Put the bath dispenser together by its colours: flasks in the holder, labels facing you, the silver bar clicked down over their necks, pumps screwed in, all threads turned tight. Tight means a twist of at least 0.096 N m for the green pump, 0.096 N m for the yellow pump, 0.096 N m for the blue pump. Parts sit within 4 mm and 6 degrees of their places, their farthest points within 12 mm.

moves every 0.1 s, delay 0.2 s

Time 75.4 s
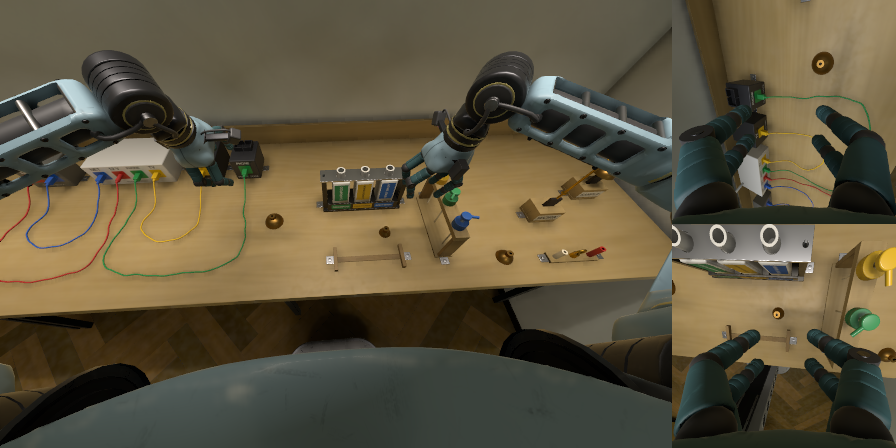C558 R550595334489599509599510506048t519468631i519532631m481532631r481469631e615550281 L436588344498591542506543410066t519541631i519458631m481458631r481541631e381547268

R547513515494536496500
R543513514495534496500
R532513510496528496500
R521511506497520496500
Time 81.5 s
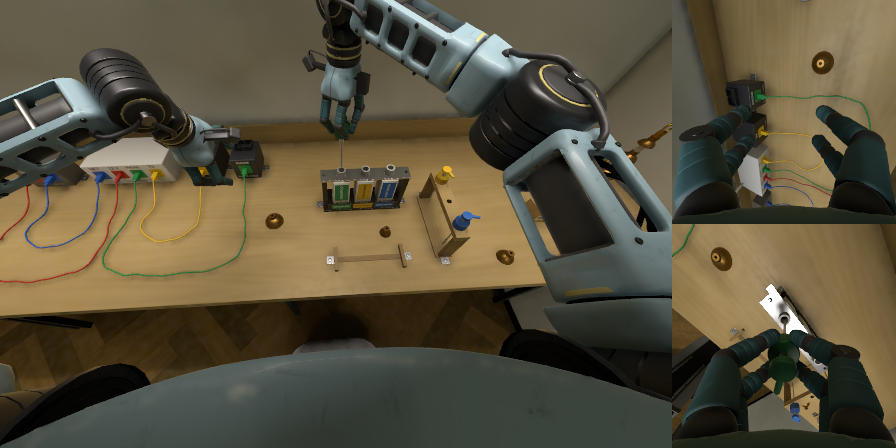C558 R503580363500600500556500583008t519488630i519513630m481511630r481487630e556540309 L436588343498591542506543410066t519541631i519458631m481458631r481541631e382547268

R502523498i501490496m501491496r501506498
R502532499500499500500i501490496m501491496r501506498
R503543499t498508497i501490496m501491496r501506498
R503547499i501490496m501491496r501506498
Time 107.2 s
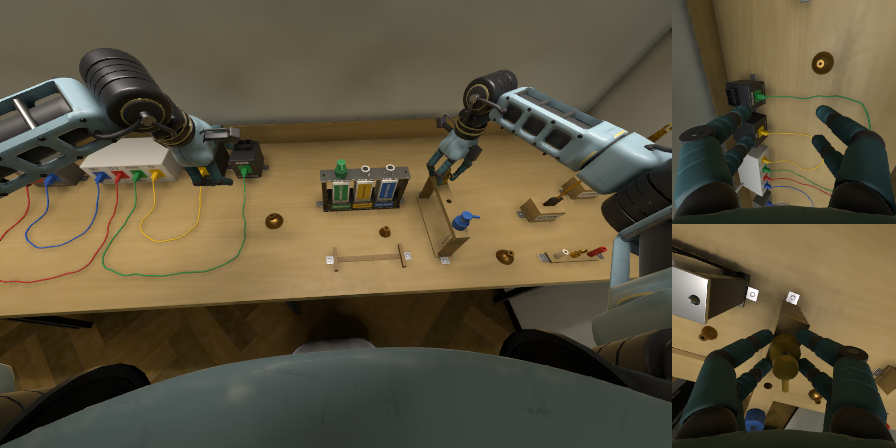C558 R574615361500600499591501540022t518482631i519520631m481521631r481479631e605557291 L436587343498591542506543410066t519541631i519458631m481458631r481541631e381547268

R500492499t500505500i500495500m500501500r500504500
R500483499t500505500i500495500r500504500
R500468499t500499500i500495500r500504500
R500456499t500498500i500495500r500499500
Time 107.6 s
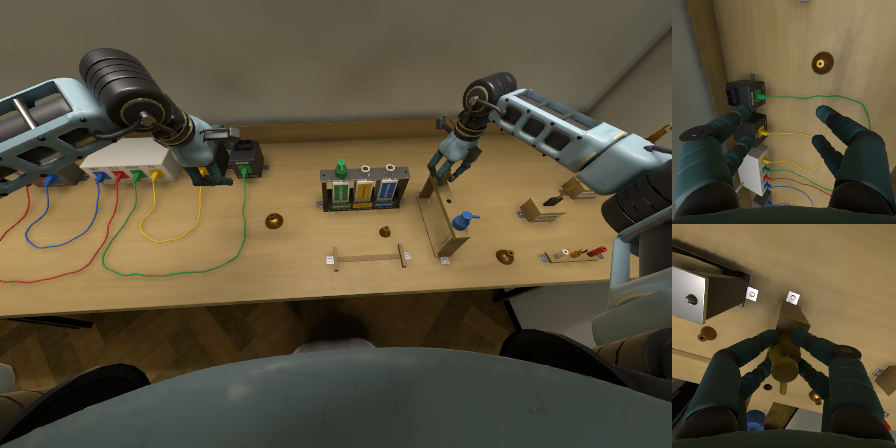C558 R574615361500600500592500540011t518488631i519515631m481518631r481484631e605557291 L436587343498591542506543410066t519541631i519458631m481458631r481541631e381547268

R500445499i500494500
R498440499i500494500
R487442499500497500500i500493499
R474448500500494500500t500504498i500494497m500496499r500506498
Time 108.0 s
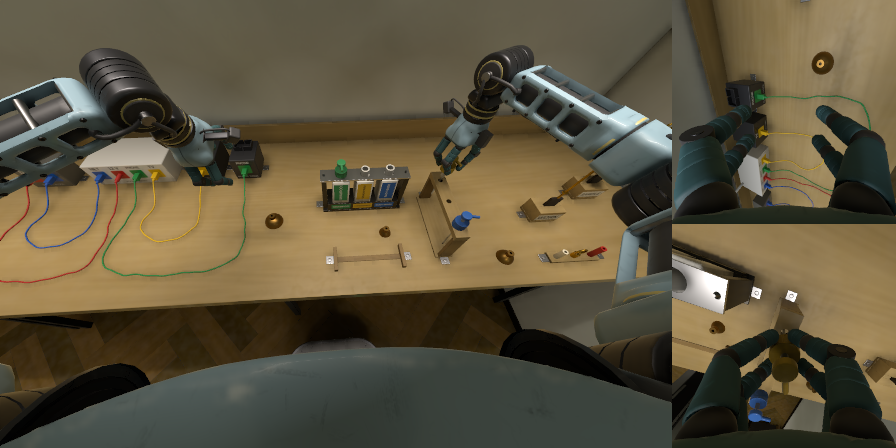C558 R574603361500600500592500540008t519487631i519511632m481520631r481483631e605553291 L436587343498591542506543410066t519541631i519458631m481458631r481541631e381547268

R457460501500491499500t500508497i500489494m500490497r500512496
R444470502500489499500t500512495i500484491m500484494r500518493
R435478502500488500500
R432482502500487500500
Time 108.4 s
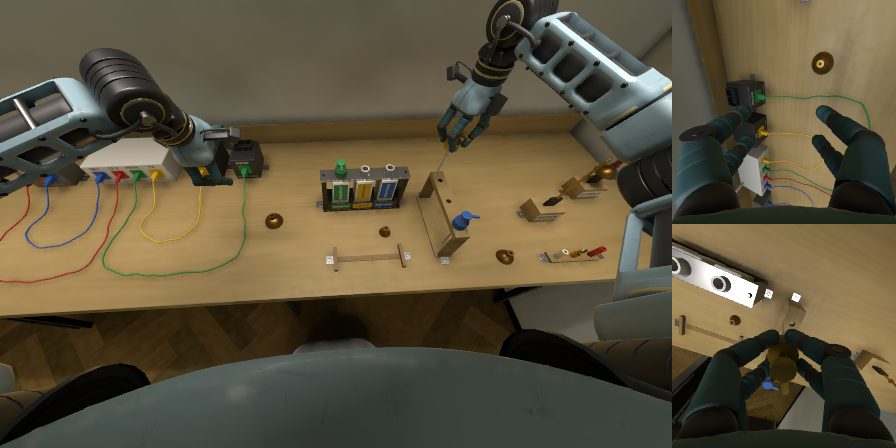C558 R567585362500600500589500545003t519489630i519508631m481517630r481484631e601547295 L435587343498591542506543410066t519541631i519458631m481458631r481541631e381547268

R431485502500487500500t500504499i500490496m500493498r500511496
R431487502500486500500
R433491502500487501500i500490495r500512496
R438495502500488501500t499505498i500487494m500490497r500513495
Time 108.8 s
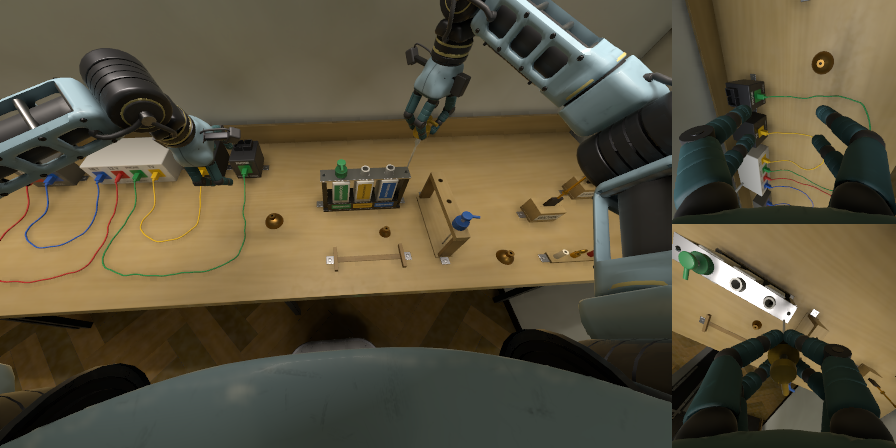C558 R545578363500600500582500558000t519492629i519507630m481515629r481485631e589543303 L436588343498591542506542410066t519541631i519458631m481458631r481541631e381547268

R451502501501490501500t499506497i500486493m500488496r500515494
R466507500501493500500t499507496i500485492m500488495
R482507499501496500500
Rt500503498i500490495m500493497r500511496
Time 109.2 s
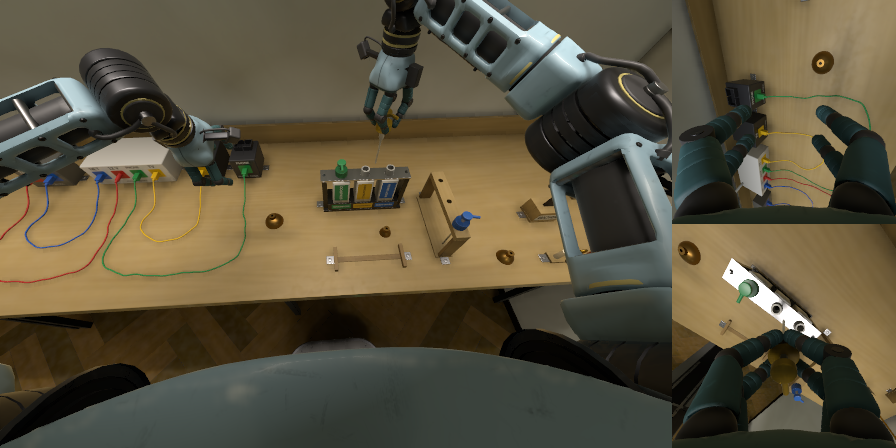C558 R524577364500600499573500569000t519492630i519507631m481515630r481485631e573541308 L436588343498591542506543410066t519541631i519458631m481458631r481541631e382547268

R499501499t500503499
hold
hold
hold
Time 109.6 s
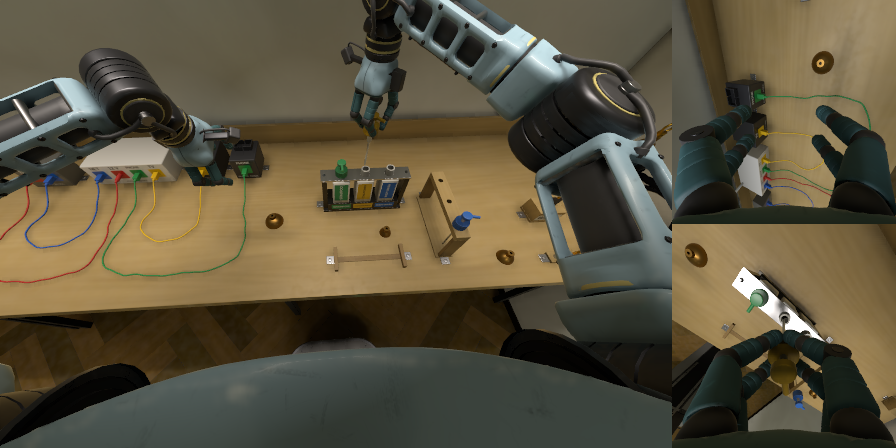C558 R520578364501600500570500571000t519491629i519507630m481516630r481485631e570542309 L436588343498591542506543410066t519541631i519458631m481458631r481541631e382547268

hold
R502500498
hold
hold
hold
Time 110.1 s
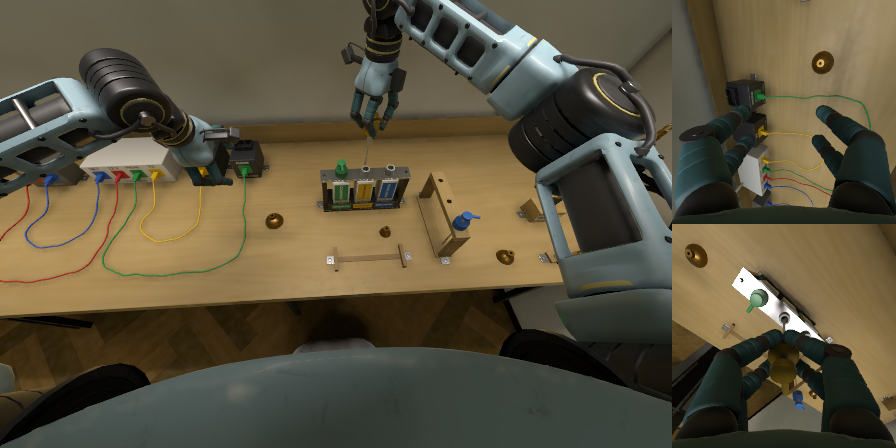C558 R520578364500600500570500571000t519491630i519507630m481516630r481485631e570542309 L436588343498591542506543410066t519541631i519458631m481458631r481541631e382547268

R502502498500502500500
R503506498500504500500
R503512498500504501500
R502517498500503501500
R502524499
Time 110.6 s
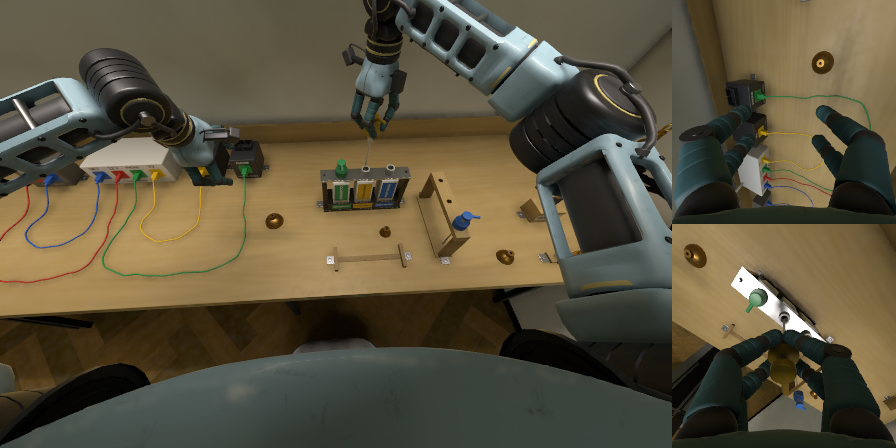C558 R520579364500600500572500570000t519491630i519507630m481516630r481485631e570542309 L436588343498591542506543410066t519541631i519458631m481458631r481541631e382547268

R501531499500501500500
R501540500
R500546500
R501545500
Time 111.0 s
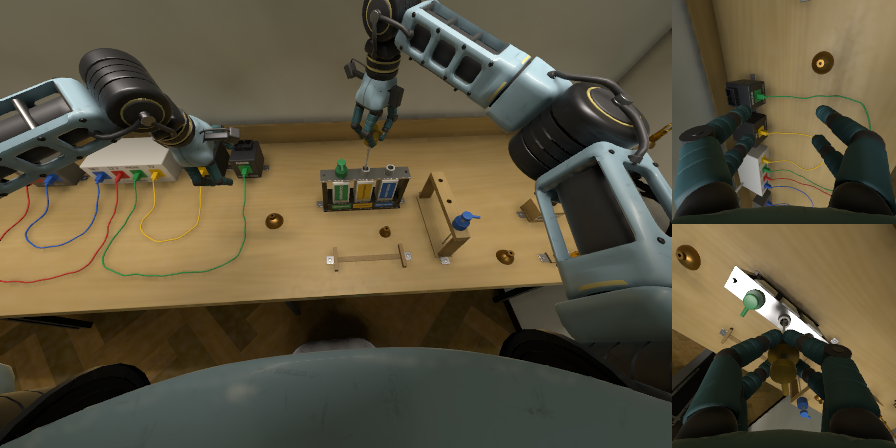C558 R520587364500600500574500568000t519491630i519507630m481516630r481485631e572546309 L436587343498591542506543410066t519541631i519458631m481458631r481541631e382547268

R501540499t499506498i500489495m500492497r500513495
R501530498t499507497i500487494m500490497r500514494
R501522498500501500500t499504498i500490496m500493498r500511496
R500514499500507500500
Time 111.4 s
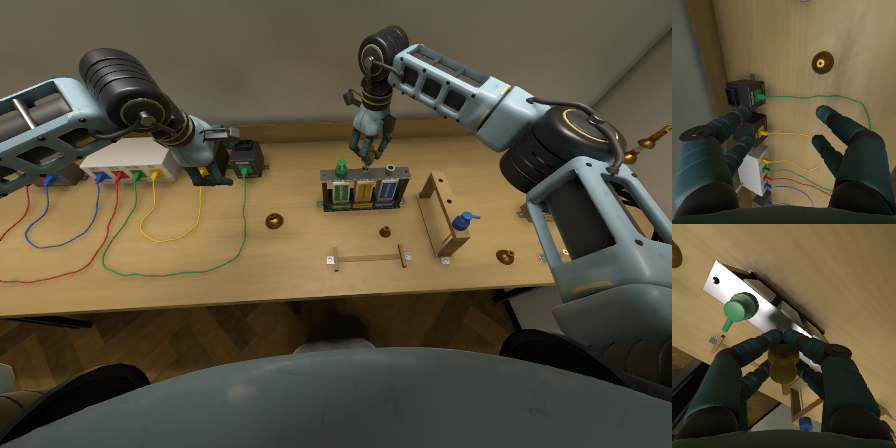C558 R520601364500600500574500568000t519491630i519507630m481516630r481485631e573552308 L436588343498591542506542410066t519541631i519458631m481458631r481541631e382547268

R501509500500513500500
R501505500501518500500i500490495
R502502499501520500500
R502501498500521500500
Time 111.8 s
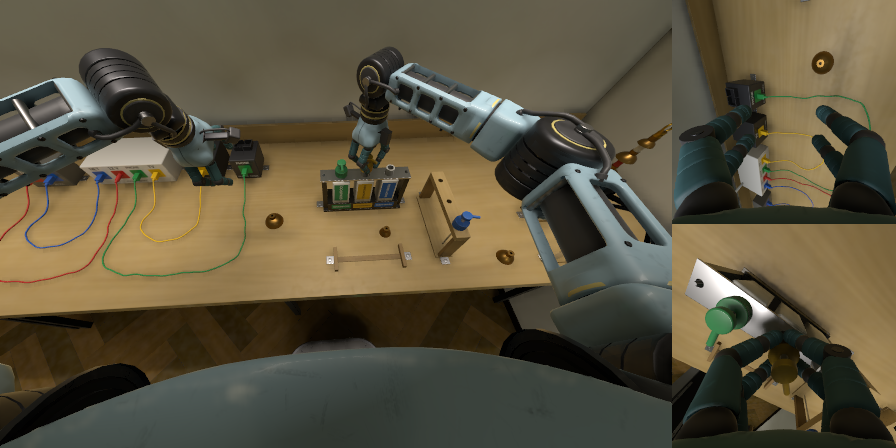C558 R520608364500600499578500563000t519492629i519507631m481516630r481485631e573555308 L436587343498591542506543410066t519541631i519458631m481458631r481541631e382547268

R502500497500521501500
R501500497500521501500e501497500
R500500497500521500500
R499500498500521500500
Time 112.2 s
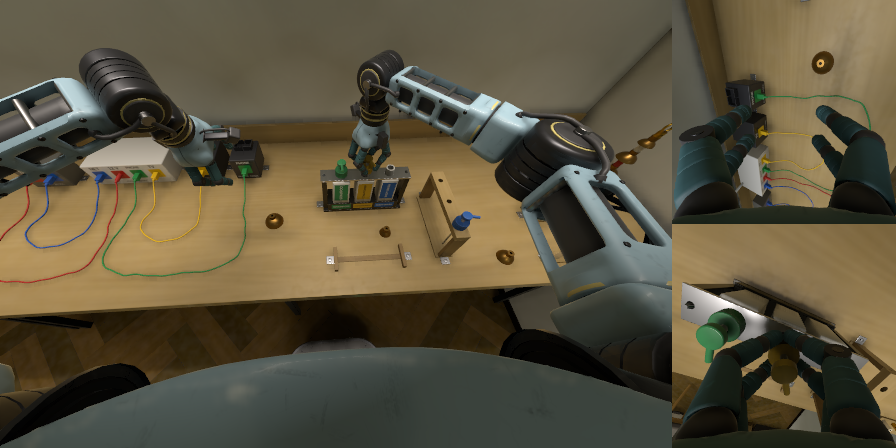C558 R521609364500600500590500543000t519492629i519507631m481516630r481485631e573556308 L436588343498591542506543410066t519541631i519458631m481458631r481541631e382547268

R498500498500521500500
R499500499500521500500
R499500500500520500500
R501502500500515500500
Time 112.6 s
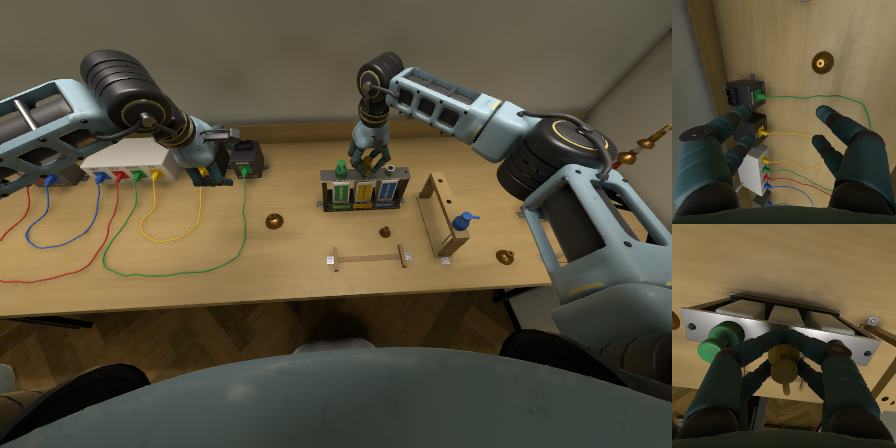C558 R520609364500600500598500520000t519492629i519507631m481516630r481485631e574555308 L436588343498591542506543410066t519541631i519458631m481458631r481541631e382547268

R502503499
R502504499
R502504498
R501503499
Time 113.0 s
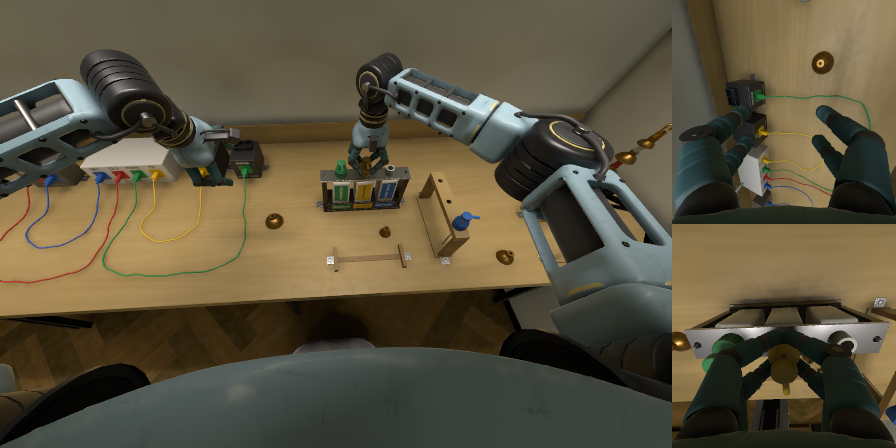C558 R520610364500600500600500501000t519492629i519507630m481516630r481485631e573556308 L436588343498591542506543410066t519541631i519458631m481458631r481541631e382547268

hold
Rt500505498i500488494m500490496r500513495
Rt500506497i500487493m500488495r500515494
Rt500507497i500486493
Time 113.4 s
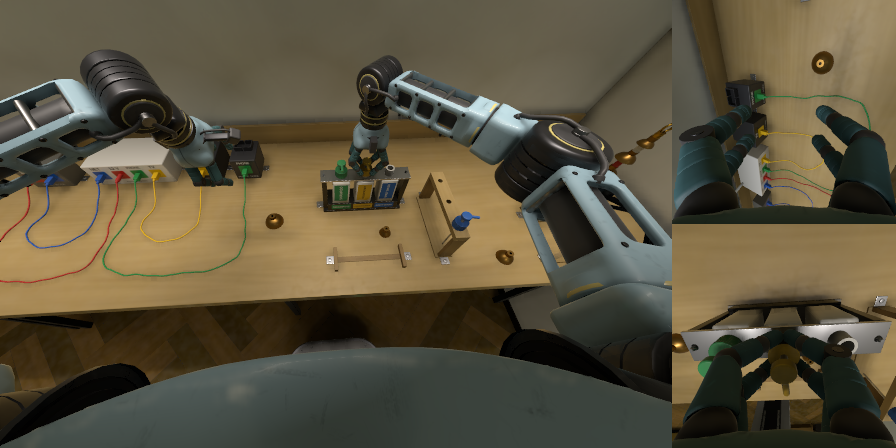C558 R520611364500600500600500501000t519492629i519507630m481516630r481485631e573556308 L436588343498590543506543410066t519541631i519458631m481458631r481541631e381547268

hold
R500501498500508500500r500515494
R500502498500523500500
R500502499500540500500
R501502499500553500500
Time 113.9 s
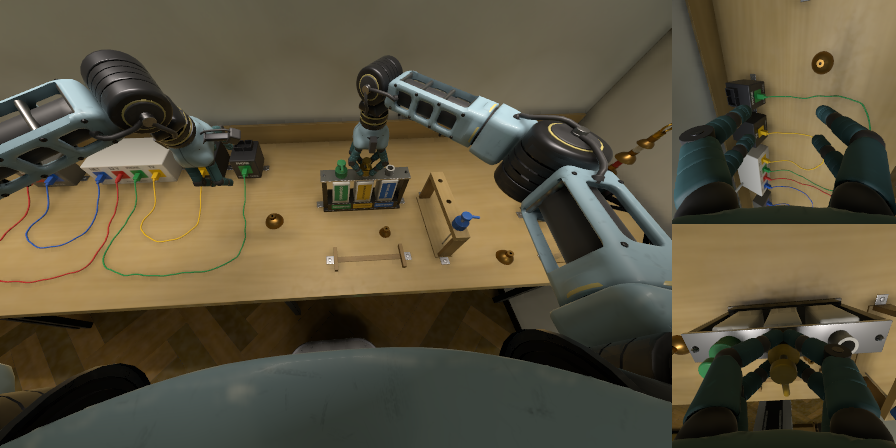C558 R520611364500600500600500499000t519492629i519506630m481515629r481485630e573556308 L436588343498591542506543410066t519541631i519458631m481458631r481541631e382547268

R501502499500561500500
R500502499500565500500
R500502498500567500500
R500502498500567500500
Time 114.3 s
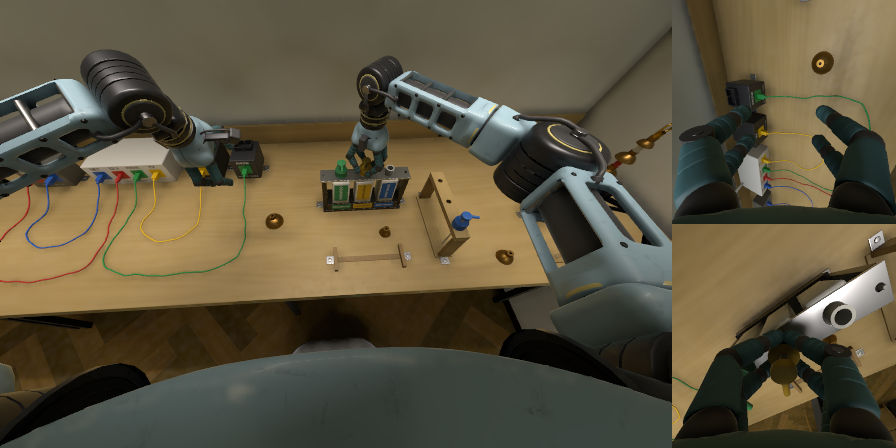C558 R520611364500600500581500441000t519492629i519506630m481515629r481485630e573557308 L436588343498590543506543410066t519541631i519458631m481458631r481541631e381547268

R500502498500567500500
R499502499500567500500
R499502499500568500500
R499502499499568500500
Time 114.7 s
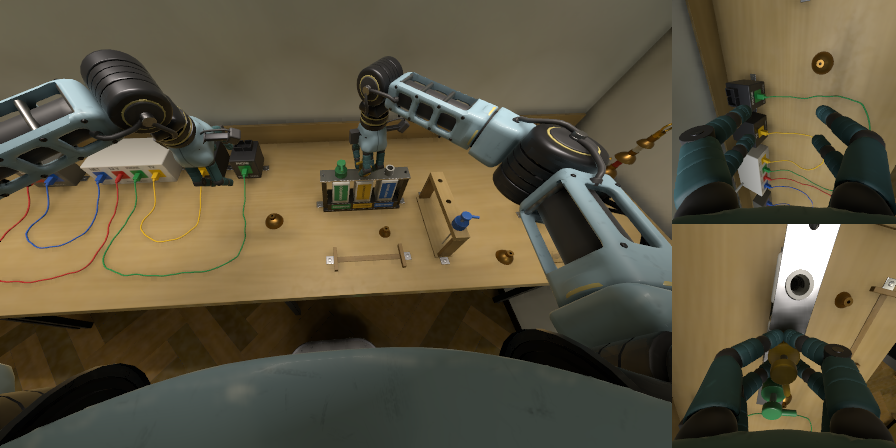C558 R520611364500600500518500402000t519492629i519506630m481515629r481486630e573557308 L436588343498590543506543410066t519541631i519458631m481458631r481541631e381547268

R499502499499567500500
R499502500500567500500
R500502500500567500500
R500502499500567500500
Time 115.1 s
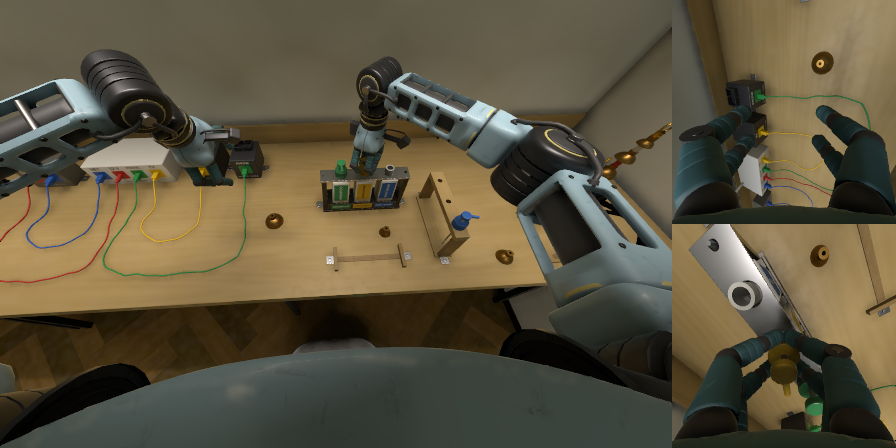C558 R520611364500600500444500417000t519492629i519506630m481515629r481486630e573558308 L436588344498590543506543410066t519541631i519458631m481458631r481541631e381547268

R500502500500567501500
R500502500499567500500
R501502500499564501500
R501502500500559500500
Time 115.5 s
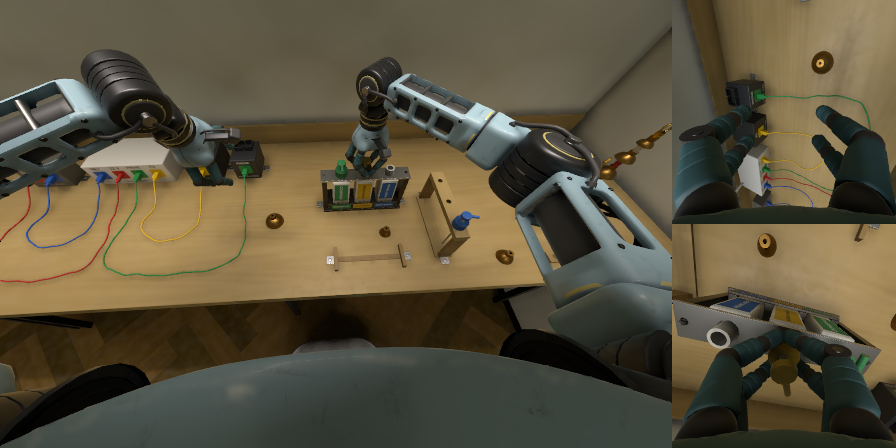C558 R520611364500600500402500479000t519493629i519506630m481515629r481486630e573559308 L436588344498590543506543410066t519541631i519458631m481458631r481541631e382547268

R501502500500545500500
R501502500500527500500
hold
hold
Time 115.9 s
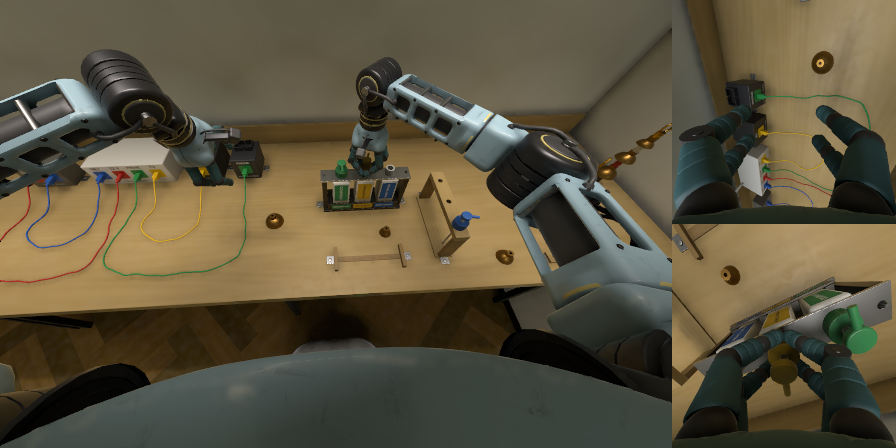C558 R520611364500600500408500540000t519493629i519506630m481515629r481486630e573560308 L436588344498590543506543410066t519541631i519458631m481458631r481541631e382547268

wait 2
R501501500t499504498i500489494m500490497r500513495
Rt499497500i500499498m500496499r500505498
R501501500500499500500t499489502i500511501m500504501r500496500
R501500500500494500500t499487502i500515501m500506501r500493500
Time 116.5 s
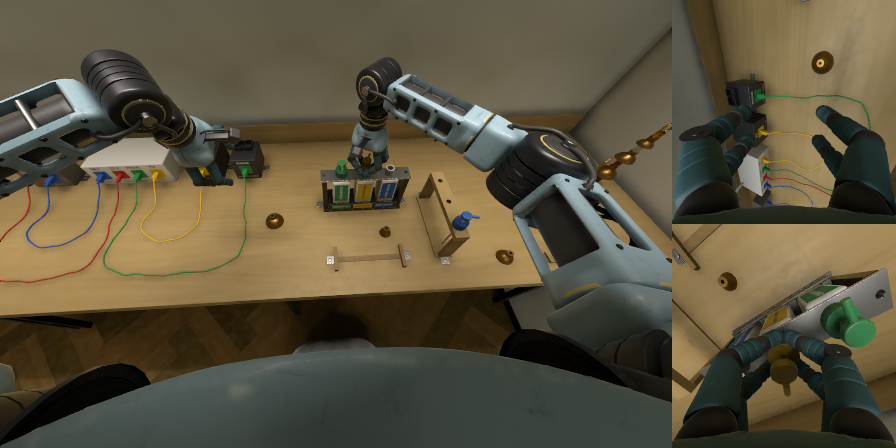C558 R520611364500600500411500545000t519492629i519506630m481515629r481486630e573560308 L436588344498590543506543410066t519541631i519458631m481458631r481541631e382547268

R501500499500481500500t500488502i500516502m500507502r500493501
R501500499500465501500t500494501i500513501
R501499498500450501500t500498500i500504500m500502500r500498500
R501499498500440500500
